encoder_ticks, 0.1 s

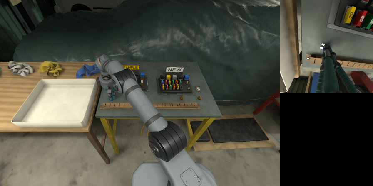R joints -29 -5 71 39 -24 83 -45, 621 367 20, 0 0 -100, 82 -57 0, 6. Torso joints 784. Base. Head 0 49. Camera 17 169 755, 66 0 -75, 0 -100 0
1719,1986,2855,2493,1778,2992,1536,6,784,0,0,2048,2049,2603

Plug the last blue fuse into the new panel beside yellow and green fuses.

1715,1989,2860,2475,1766,3011,1525,8,783,0,0,2048,2049,2603
